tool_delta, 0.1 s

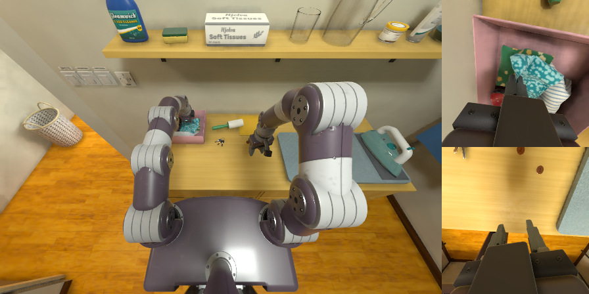R 173 619 370, 0 100 0, 97 0 26, 46. L -204 721 668, 0 95 31, 0 31 -95, 4. Base. Head 0 57. Camera 1674, 0 84 54, 100 0 0

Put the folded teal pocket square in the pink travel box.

R500500500 L500495512502500500496
